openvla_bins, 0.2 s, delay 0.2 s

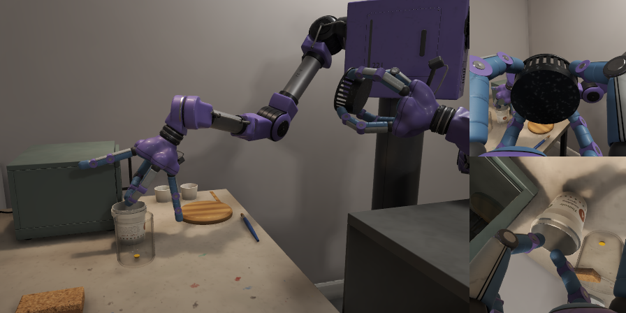R -274 107 1031, -55 83 0, 31 21 -93, 19, tips 0 -20 179, 145 0 158, 0 19 179, -143 0 160. L 287 -149 933, -79 -37 50, 56 -77 31, 95, tips 0 56 179, 61 0 179, 0 -59 179, -54 -1 179. Camera 440, -1 -98 -21

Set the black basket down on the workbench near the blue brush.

145 110 112 111 100 162 26 128 128 128 128 128 128 128 128 128 128 128 128 128 128 128 128 128 128 105 128 128 128 128 128 128 127 128 128 128 129 128
